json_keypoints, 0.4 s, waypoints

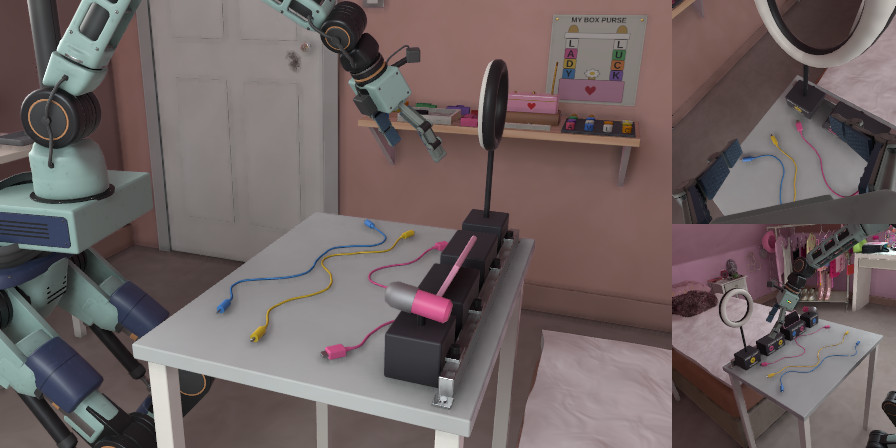R 646 207 201, 42 39 -82, 67 -74 0, 138. Base. Camera 799 -1041 488, -23 92 -33, 97 24 0
{"arm": {"points": [594.8, 160.7, 299.2, 592.8, 265.8, 201.3, 698.5, 148.3, 200.7]}, "base": [0.0, 0.0, 0.000]}

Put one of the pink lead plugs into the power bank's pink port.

{"arm": {"points": [595.0, 160.7, 203.7, 593.0, 265.7, 105.7, 698.7, 148.3, 105.1]}, "base": [0.0, 0.1, 0.000]}
